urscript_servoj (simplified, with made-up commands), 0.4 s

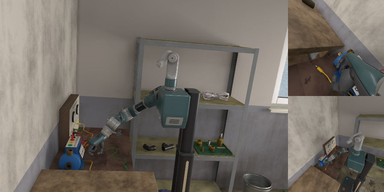R joints 48 26 -72 111 22 -67 46, 496 87 101, 13 6 -99, 82 55 14, 12, tips 17 28 106, 17 66 107, 7 43 74, -10 40 66, -22 39 60. Torso joints 747. Base. Camera 414 1512 851, -13 -96 -24, -99 11 8
servoj([0.8308, 0.4523, -1.2587, 1.9323, 0.3765, -1.1671, 0.7969])
rq_move(222)
set_thumb([0.017, 0.028, 0.106])
set_index([0.017, 0.066, 0.107])
set_middle([0.007, 0.043, 0.074])
set_ring([-0.010, 0.040, 0.066])
set_little([-0.022, 0.039, 0.060])
set_torso([0.747])
set_base([0.000, 0.000, 0.0000])

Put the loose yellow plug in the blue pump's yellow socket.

servoj([0.6958, 0.4158, -1.1710, 1.7948, 0.4959, -0.9962, 0.9718])
rq_move(221)
set_thumb([0.017, 0.027, 0.106])
set_little([-0.021, 0.039, 0.059])
set_base([0.000, 0.000, -0.0005])
